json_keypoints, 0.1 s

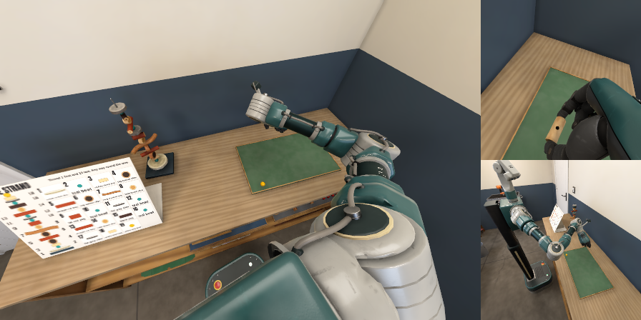R 516 -405 203, 37 -9 -93, -23 -97 1, 19, tips 15 23 124, 15 70 125, 7 44 68, -10 41 61, -21 40 55. Base. Head -28 55. Camera 117 -39 688, 51 -26 -82, -46 -89 0
{"arm": {"points": [471.6, -393.9, 313.6, 520.1, -386.1, 202.4, 511.0, -424.5, 202.7], "thumb": [15.2, 22.5, 124.4], "index": [14.8, 70.3, 125.2], "middle": [6.7, 43.6, 68.2], "ring": [-9.8, 40.8, 61.1], "little": [-21.3, 40.4, 54.8]}, "base": [0.0, 0.0, 0.000], "head": [-0.481, 0.955]}

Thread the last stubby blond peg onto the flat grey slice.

{"arm": {"points": [486.3, -356.4, 336.8, 532.2, -347.6, 225.6, 530.8, -372.1, 225.8], "thumb": [15.5, 26.5, 123.7], "index": [15.2, 66.4, 124.5], "middle": [6.6, 43.5, 69.0], "ring": [-9.9, 41.0, 61.7], "little": [-21.0, 40.4, 54.7]}, "base": [-0.1, -0.1, 0.000], "head": [-0.480, 0.955]}
